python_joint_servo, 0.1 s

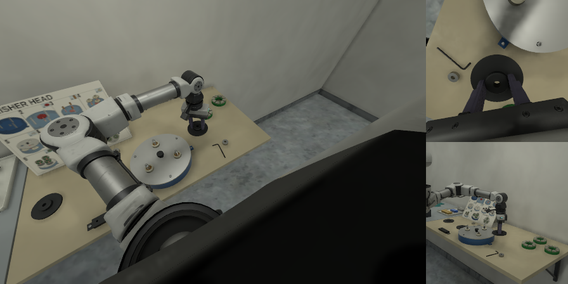R joints -29 98 91 105 83 87 141, 695 -194 116, 1 0 -100, 60 80 1, 42. Torso joints 624. Base. Camera 236 -35 608, 54 -29 -79, -47 -88 0
arm.servo_j([-0.515, 1.704, 1.585, 1.833, 1.455, 1.519, 2.464])
arm.gripper.move(0.042)
torso.move(0.624)
base.move(0.000, 0.000, 0.000)

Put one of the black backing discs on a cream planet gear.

arm.servo_j([-0.666, 1.721, 1.558, 1.973, 1.432, 1.515, 2.352])
arm.gripper.move(0.032)
